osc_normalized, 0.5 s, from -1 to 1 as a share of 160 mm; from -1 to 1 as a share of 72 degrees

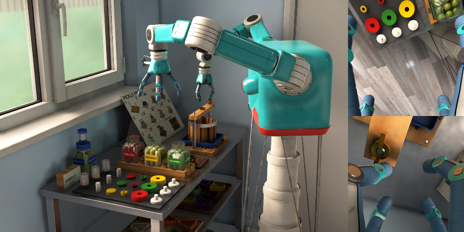R 303 -517 207, 0 -1 -100, 70 -71 1, 51, tips 0 -30 123, 34 0 123, 0 34 123, -34 0 123. L 478 104 370, 0 0 -100, 0 -100 0, 126, tips 0 73 123, 73 0 123, 0 -73 123, -73 0 123. Base. Camera 346 1711 732, 5 -96 -27, -100 -5 -1

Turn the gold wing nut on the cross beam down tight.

[-0.077, 0.144, -0.005, -0.001, -0.003, 0.048, 0.14, 0.000, -0.021, 0.003, 0.000, 0.000, 0.000, 0.000, 0.000, 0.000, 0.000, 0.000, 0.000, 0.000, 0.000, 0.000, 0.000, 0.000, 0.000, -1.00, 0.000, 0.000, 0.000, 0.000, 0.000, 0.000, 0.000, 0.000, 0.000, 0.000, 0.000, 0.000, 0.000, 0.000, 0.000]
